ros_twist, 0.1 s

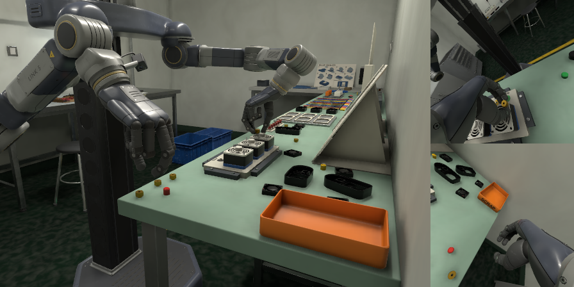R 450 -415 100, 0 0 -100, 100 0 0, 23, tips 15 28 124, 24 66 126, 6 66 125, -10 40 66, -22 39 59. L 464 84 69, 0 0 -100, 98 20 0, 16, tips 16 -30 125, 24 -61 125, 6 -61 126, -10 -43 56, -22 -42 51. Base. Camera 775 -791 267, -45 85 -26, 88 47 0

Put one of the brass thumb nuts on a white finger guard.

right_twist: {linear: {x: 0.000, y: 0.000, z: 0.000}, angular: {x: 0.00, y: 0.00, z: 0.00}}
right_gripper: {position: 0.023}
right_thumb: {thumb_x: 0.000, thumb_y: 0.000, thumb_z: 0.000}
right_index: {index_x: 0.000, index_y: 0.000, index_z: 0.000}
right_middle: {middle_x: 0.000, middle_y: 0.000, middle_z: 0.000}
right_ring: {ring_x: 0.000, ring_y: 0.000, ring_z: 0.000}
right_little: {little_x: 0.000, little_y: 0.000, little_z: 0.000}
left_twist: {linear: {x: -0.004, y: 0.001, z: 0.004}, angular: {x: 0.00, y: 0.01, z: 0.52}}
left_gripper: {position: 0.017}
left_thumb: {thumb_x: 0.000, thumb_y: 0.000, thumb_z: 0.000}
left_index: {index_x: 0.000, index_y: 0.000, index_z: 0.000}
left_middle: {middle_x: 0.000, middle_y: 0.000, middle_z: 0.000}
left_ring: {ring_x: 0.000, ring_y: 0.000, ring_z: 0.000}
left_little: {little_x: 0.000, little_y: 0.000, little_z: 0.000}
cmd_vel: {linear: {x: 0.000, y: 0.000}, angular: {z: 0.00}}
